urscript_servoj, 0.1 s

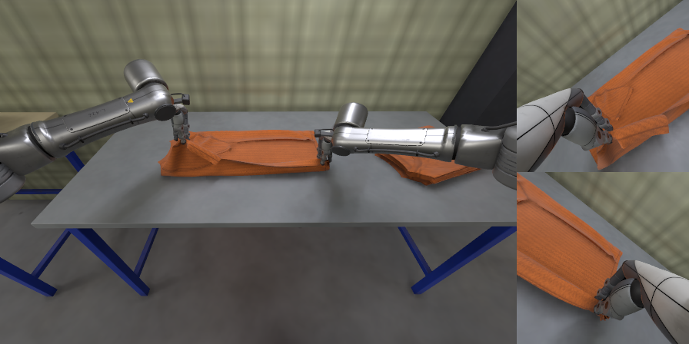R joints 77 56 -88 93 59 -54 67, 760 -242 861, -10 0 -99, 99 0 -10, 0, tips 17 42 136, 26 56 136, 7 58 136, -11 46 129. L joints 68 57 -57 99 60 -78 56, 740 250 971, -10 0 -99, -99 0 10, 0, tips 17 -39 136, 26 -53 135, 6 -53 136, -11 -51 132. Torso joints 658. Base. Head 0 42. Camera 140 0 1363, 74 0 -67, 0 -100 0
servoj([1.3386, 0.9755, -1.5325, 1.6254, 1.0319, -0.9460, 1.1687]) # right
rq_move(255) # right
set_thumb([0.017, 0.042, 0.136]) # right
set_index([0.026, 0.056, 0.136]) # right
set_middle([0.007, 0.058, 0.136]) # right
set_ring([-0.011, 0.046, 0.129]) # right
servoj([1.1822, 0.9920, -0.9977, 1.7329, 1.0500, -1.3594, 0.9736]) # left
rq_move(255) # left
set_thumb([0.017, -0.039, 0.136]) # left
set_index([0.026, -0.053, 0.135]) # left
set_middle([0.006, -0.053, 0.136]) # left
set_ring([-0.011, -0.051, 0.132]) # left
set_torso([0.658])
set_base([0.000, 0.000, 0.0000])
set_head([0.0001, 0.7346])

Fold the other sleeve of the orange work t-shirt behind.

servoj([1.3377, 0.9772, -1.5323, 1.6293, 1.0297, -0.9468, 1.1713]) # right
set_thumb([0.022, 0.082, 0.116]) # right
set_index([0.020, 0.035, 0.126]) # right
set_middle([0.006, 0.045, 0.130]) # right
servoj([1.1810, 0.9937, -0.9972, 1.7369, 1.0495, -1.3601, 0.9754]) # left
set_thumb([0.022, -0.080, 0.116]) # left
set_index([0.019, -0.032, 0.125]) # left
set_middle([0.006, -0.043, 0.130]) # left
